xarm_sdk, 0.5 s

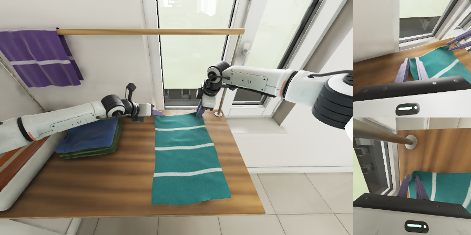R 673 -114 34, 31 11 -94, -95 9 -30, 20. L 662 96 32, 62 -44 -65, -31 -90 31, 24. Base. Head 0 42. Camera 154 0 467, 74 0 -67, 0 -100 0
right.set_servo_cartesian([673.4, -113.9, 33.6, -162.5, 7.8, -92.9])
right.set_gripper_position(133)
left.set_servo_cartesian([662.5, 95.7, 31.7, 154.7, -43.6, -1.0])
left.set_gripper_position(161)
base.move(0.0, 0.0, 0.0)
head.move(0.0, 42.0)

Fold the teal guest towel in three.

right.set_servo_cartesian([686.2, -114.3, 35.7, -157.4, 7.6, -92.7])
right.set_gripper_position(136)
left.set_servo_cartesian([664.2, 109.0, 34.9, 157.9, -44.7, -2.1])
base.move(-0.1, 0.0, 0.0)
head.move(-0.1, 42.0)
